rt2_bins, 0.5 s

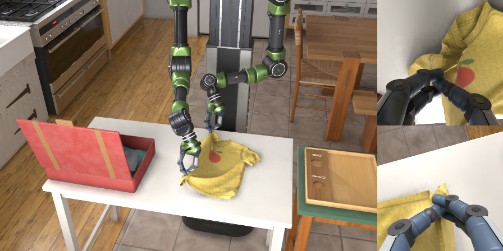R 655 -65 99, 29 -12 -95, -18 -98 7, 0, tips 0 1 144, 12 -2 145, -12 9 146. L 318 -17 97, 32 -12 -94, 36 93 0, 0, tips 0 -2 144, 12 -3 145, -12 1 146. Base. Camera 1936 265 1232, -80 -20 -56, -23 97 -1

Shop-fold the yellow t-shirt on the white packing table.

0 129 128 132 128 128 125 255 128 128 128 128 128 128 128 128 128 129 130 132 128 129 125 255 128 128 128 128 128 128 128 128 128 128 128 128
